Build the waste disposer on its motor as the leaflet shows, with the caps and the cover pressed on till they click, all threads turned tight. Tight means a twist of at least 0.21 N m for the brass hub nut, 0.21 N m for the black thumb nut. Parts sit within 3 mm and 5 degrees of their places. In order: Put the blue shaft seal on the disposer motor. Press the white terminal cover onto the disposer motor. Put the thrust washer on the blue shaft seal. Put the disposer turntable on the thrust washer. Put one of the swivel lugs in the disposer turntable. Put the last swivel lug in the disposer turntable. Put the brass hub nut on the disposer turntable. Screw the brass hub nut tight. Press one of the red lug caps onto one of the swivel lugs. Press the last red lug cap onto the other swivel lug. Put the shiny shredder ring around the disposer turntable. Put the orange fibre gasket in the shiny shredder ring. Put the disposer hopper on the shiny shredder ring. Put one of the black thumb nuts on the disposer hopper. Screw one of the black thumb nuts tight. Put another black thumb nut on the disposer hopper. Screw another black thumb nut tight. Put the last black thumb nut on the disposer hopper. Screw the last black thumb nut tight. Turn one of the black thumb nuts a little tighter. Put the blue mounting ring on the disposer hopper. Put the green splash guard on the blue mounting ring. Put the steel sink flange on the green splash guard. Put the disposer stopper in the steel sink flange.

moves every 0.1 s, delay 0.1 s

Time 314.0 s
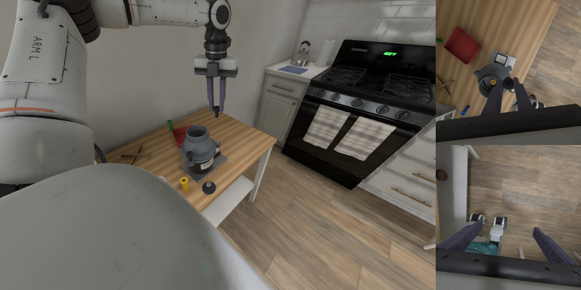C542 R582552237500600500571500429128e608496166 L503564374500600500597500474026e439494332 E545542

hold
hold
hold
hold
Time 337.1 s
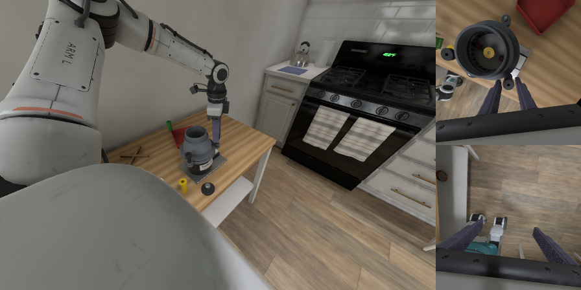C542 R582552237500600500571500429128e609496167 L503597373500600500507500600035e448496335 E545542

hold
hold
L499500500500500500500
hold
L500500500500500500465
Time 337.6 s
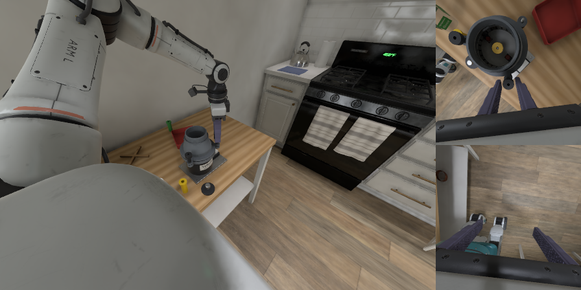C542 R582552237500600500571500429128e609497167 L503597373500600500489500599035e450494335 E545542

hold
hold
hold
L500500500500504500500
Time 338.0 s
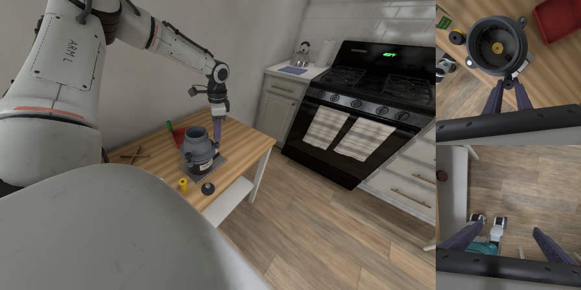C542 R582552237500600500571500429128e609497167 L503597373500600500489500599026e450494335 E545542

L500500500500522500500
L500500500500541500500
L500500500500550500500
L500500500500552500500
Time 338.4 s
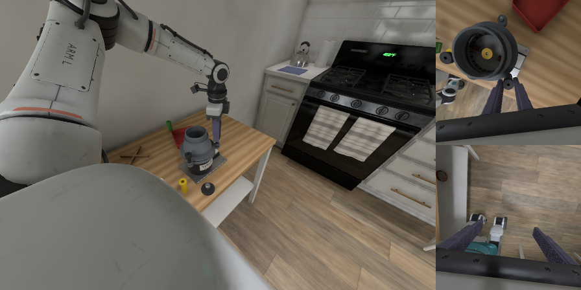C542 R582552237500600500571500429128e609496167 L503597373500600500531500595026e447497336 E545542

L500500500500552500500
L500500500500551500500
L500500500500551500500
L500500500500551500500
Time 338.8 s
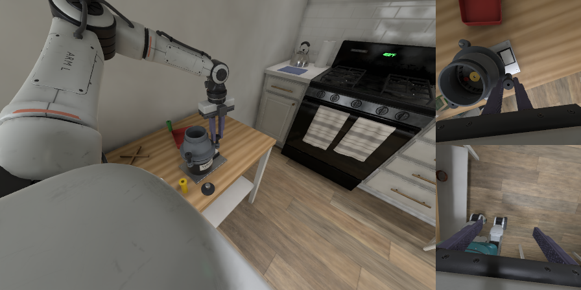C542 R582552237500600500571500429128e609497167 L503597373500600500590500544025e443501338 E545542

L500500500500552500500
L500500500500552501500
L500500500500551501500
L500500500500551500500
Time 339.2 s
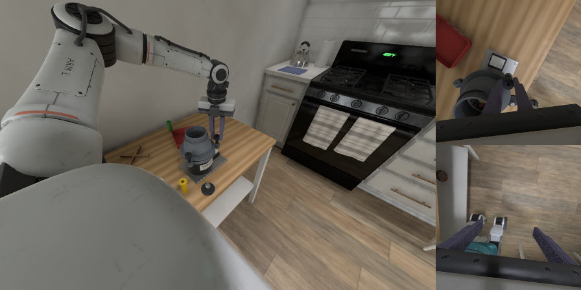C542 R582552237500600500571500429128e609497167 L503597373500600500595500468025e441505339 E545542

L500500500500552500500
L500500500500552500500
L500500500500551500500
L500500500501551500500
